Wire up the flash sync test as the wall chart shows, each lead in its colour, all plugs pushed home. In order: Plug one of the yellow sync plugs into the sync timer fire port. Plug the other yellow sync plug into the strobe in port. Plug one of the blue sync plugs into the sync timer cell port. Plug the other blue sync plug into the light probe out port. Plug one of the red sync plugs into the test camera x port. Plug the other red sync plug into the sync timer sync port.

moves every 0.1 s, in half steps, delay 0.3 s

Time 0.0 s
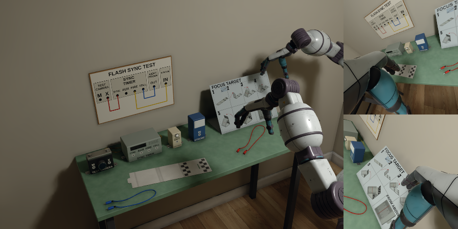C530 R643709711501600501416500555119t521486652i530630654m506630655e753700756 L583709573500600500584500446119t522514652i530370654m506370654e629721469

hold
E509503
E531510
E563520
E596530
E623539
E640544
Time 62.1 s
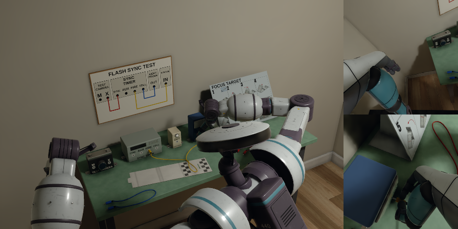C530 R531781663441580505575553540000t524544633i527568636m509556579e652718624 L392709492500600500572500430119t522514652i530370654m506370654e416721381

R513498473t503514493i503486491m500501499
R512498477t503509495i502490494m500501498
R506500485t503508496i502491495m500500499
Rt502508496
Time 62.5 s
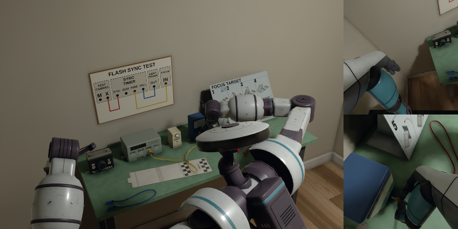C530 R532781660441580505575553540000t525544633i527568636m509556579e654718623 L392709492500600500572500430119t522514652i530370654m506370654e416721381

Rm500500501
hold
hold
R497500507498500499500
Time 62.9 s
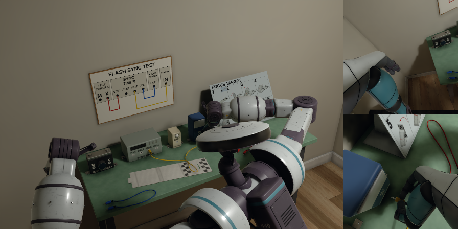C530 R533781657441580505575553540000t526543633i528568636m509556577e655718621 L392709492500600500572500430119t522514652i530370654m506370654e416721381

R494500515
R492500519496500498500
R493500517496500498500
R495500513
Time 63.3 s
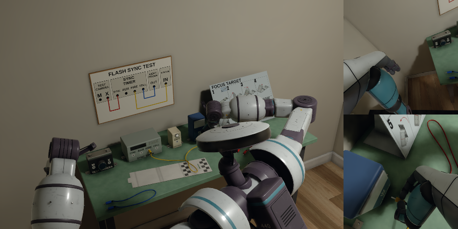C530 R533781658441581504575553539000t526543633i528568636m509556578e655718622 L392709492500600500572500430119t522514652i530370654m506370654e416721381

R496500509
R496500509
R496500509
R496500509
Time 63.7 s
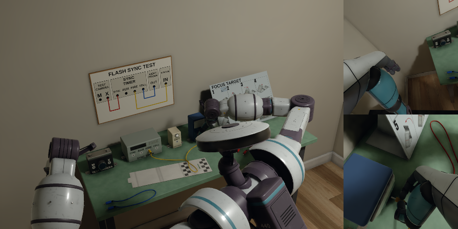C530 R532781661441581503575553538000t526543633i528568636m509556578e653718623 L392709492500600500572500430119t522514652i530370654m506370654e416721381

R496500509
R495500507
R495500507e494492504
Rt502510495i502490493
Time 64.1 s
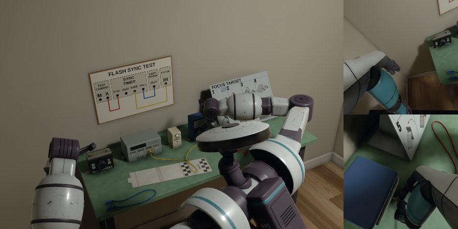C530 R531781663441581503575553538000t526543633i528568636m509556578e652718624 L392709492500600500572500430119t522514652i530370654m506370654e416721381

Rt502513494i502488492
Rt503514493i503486491
Rt503516492i503484490
Rt504519490i504482488
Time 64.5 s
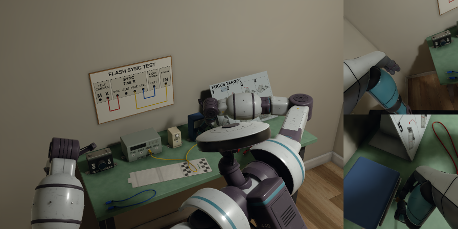C530 R531781664442581503576553538000t525543633i528568636m509556578e651717624 L392709492500600500572500430119t522514652i530370654m506370654e416721381

R497502507
R495502511
R493502512
R493502512
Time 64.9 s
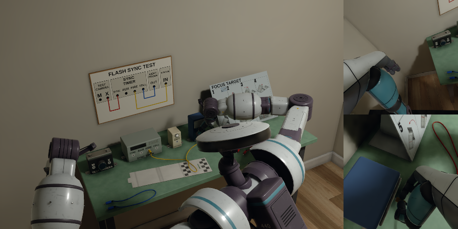C530 R531781664442581503576553538000t525543633i528568636m509556578e651717624 L392709492500600500572500430119t522514652i530370654m506370654e416721381

R491502516
R491502516
R491502518
R491502518t503519490
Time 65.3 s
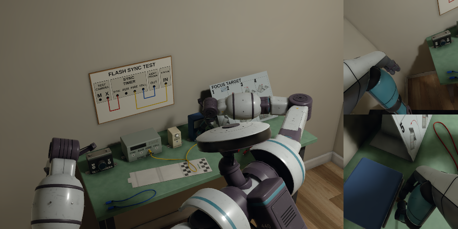C530 R530781665442581503575553539000t525544633i528568636m509556578e650717625 L393709492500600500572500430119t522514652i530370654m506370654e416721381

R491502518
hold
R495502507
R498502504
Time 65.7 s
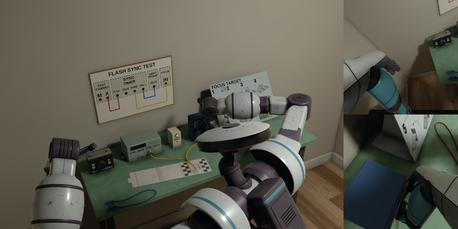C530 R529781667441581503575553538000t523544633i527568635m509556578e649717625 L393709492500600500572500430119t522514652i530370654m506370654e416721381

hold
R497502503
hold
hold
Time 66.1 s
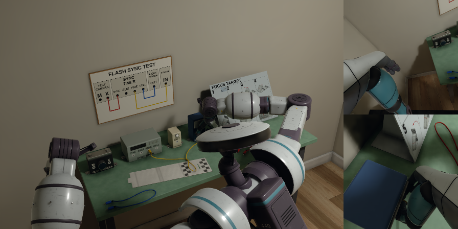C530 R529781667441581503575553538000t523544633i528568636m509556578e649717625 L392709492500600500572500430119t522514652i530370654m506370654e416721381

R497502501t502510496i502490495
R498502499t500501500i500499500
Rt500499500i500501500
R500502500
R504496500t500499500i500501500
R512486498t500498500i500501500
R522476489t500495500i499505500m500500501
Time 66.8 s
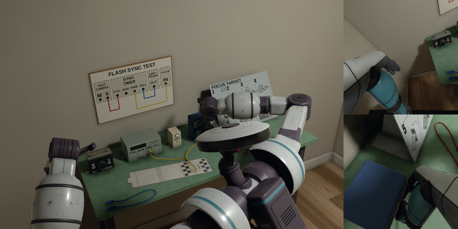C530 R530781667441581503575553538000t523543633i528569636m509556578e649717625 L392709492500600500572500430119t522514652i530370654m506370654e416721381

R531472478t500493500i498509500m500499506
R530478469t501496500m500497509
R524486469t501499500m500498509
R513494479t501502500m500500507
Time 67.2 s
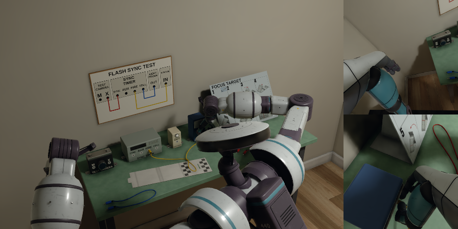C530 R532779666441581503576553538003t523540633i527571636m509556578e652717624 L392709492500600500572500430119t522514652i530370654m506370654e416721381

Rm500501505
Rt500501500m500501504
hold
R498498499t500498500i500502499
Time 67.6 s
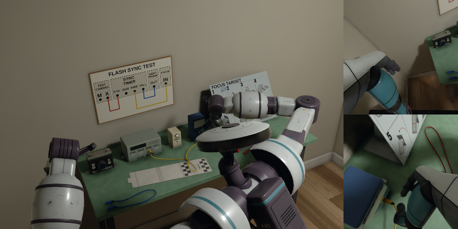C530 R537775660441581503575553539009t524537633i526579636m509554589e658718620 L392709492500600500572500430119t522514652i530370654m506370654e416721381

R491484494501494498500t500495500i500505499
R484464487503490497500t500491502i499508500
R469444475506482496500t500489502i499510500
R458434461509476495500t499489502i498510502e470474516 Le500498500
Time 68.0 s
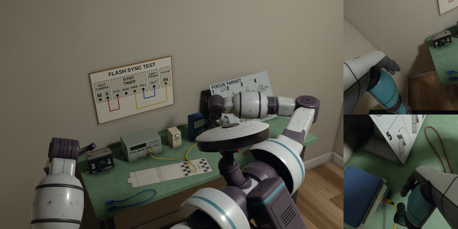C530 R537775660441581503575553538009t524538633i526579636m509555593e657718620 L392709492500600500572500430119t522514652i530370654m506370654e416721381

R441444448510474496500t496490507i497510508e454470522
R428464438512474496500t496492510i497509511e446474528
R418486430512472496500e433480531
R414496426510472497500e427474531
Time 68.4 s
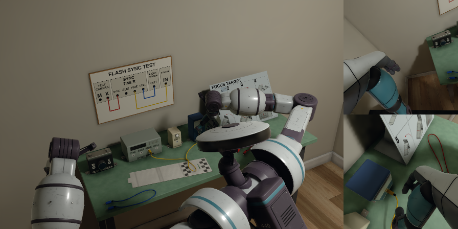C530 R531765654444583499571549550027t524525635i525591636m509555593e653715623 L392709492500600500572500430119t522514652i530370654m506370654e416721381

R414500424510472497500t500500501
R414498424512472498500t502499500
R415498422511472500500t502499500
R415500422513472501500e407476521
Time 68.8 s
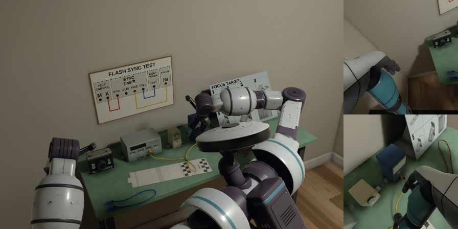C530 R514760640447585496561542567039t520517645i522600647m509555593e639709629 L392709492500600500572500430119t522514652i530370654m506370654e416721381

R414500424513472501500e406476518
R412498423512470503500e404478513
R415500422510472502500e401484509
R415500422510472502500e399480504
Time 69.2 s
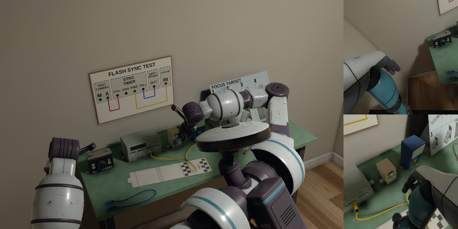C530 R496760624449586493546534582040t522517645i522600647m509555593e620704635 L392709492500600500572500430119t522514652i530370654m506370654e416721381

R414500424512472503500
R415498422511472505500
R415498422510472506500e402490491
R416500425510472506500e408490488
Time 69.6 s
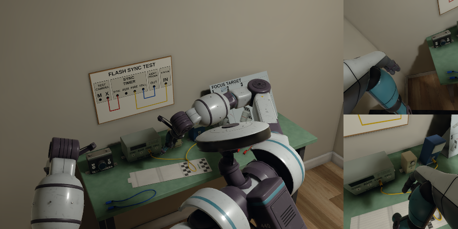C530 R477760607451586490527527592040t522517645i522600647m509555593e598700637 L392709492500600500572500430119t522514652i530370654m506370654e416721381

R416500425510472506500e409492485
R415498422510472508500e406492477
R417500423510472508500e409496474
R416500425510472508500e415500474
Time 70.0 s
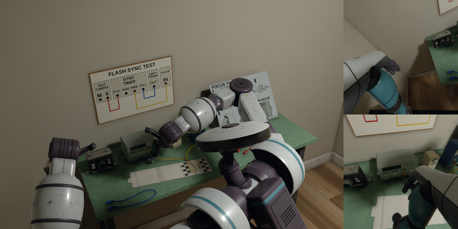C530 R459760591451586487507519598040t522517645i522600647m509555593e576697636 L392709492500600500572500430119t522514652i530370654m506370654e416721381

R419508428510472508500e422504475
R426524433509472510500
R436544446509472510500
R450564458507474509500
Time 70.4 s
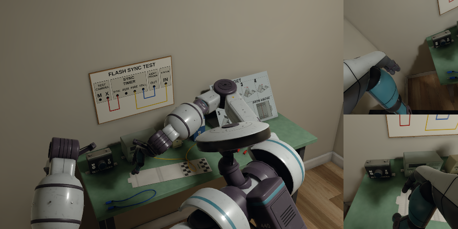C530 R441759574451585483486511598040t522517645i522600647m509555593e555696631 L392709492500600500572500430119t522514652i530370654m506370654e416721381

R466562471505480509500
R479546483503488508500
R491524494502494505500
hold
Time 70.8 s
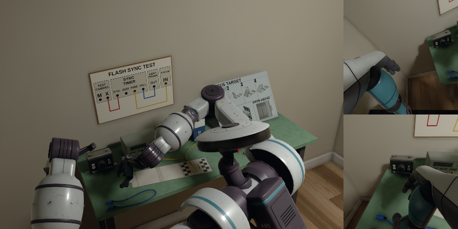C530 R426768561450584479465503594040t522517645i522600647m509555593e542701627 L392709492500600500572500430119t522514652i530370654m506370654e416721381

hold
hold
R480512496e485502494
R461524489e466510484
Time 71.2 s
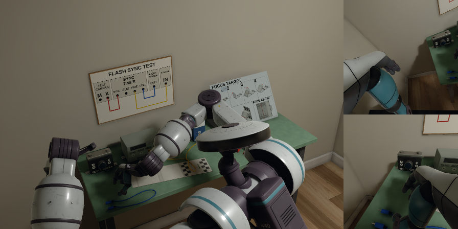C530 R423774559449583478460500591040t522517645i522600647m509555593e540706626 L392709492500600500572500430119t522514652i530370654m506370654e416721381

R448534483500498500500e455520477
R446538484e457526478
R461538489e466526482
R481534494
